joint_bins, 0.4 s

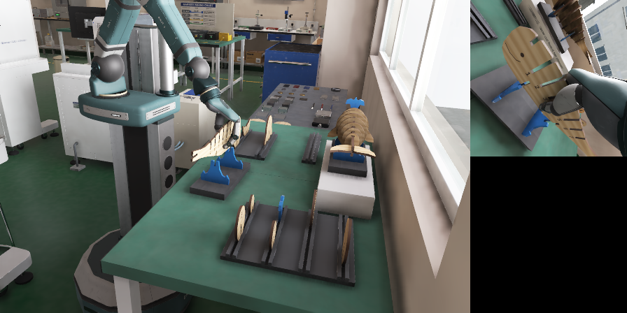R joints -80 25 115 4 -27, 158 532 125, 28 -1 -96, -20 98 -7, 1, tips 15 38 125, 21 56 126, 4 54 125. Torso joints 649. Base. Camera 1103 1009 541, -83 -39 -40, -43 90 3

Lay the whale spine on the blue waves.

128 140 129 115 128 0 128 128 128 128 128 128 128 128 128 128 128 128 128
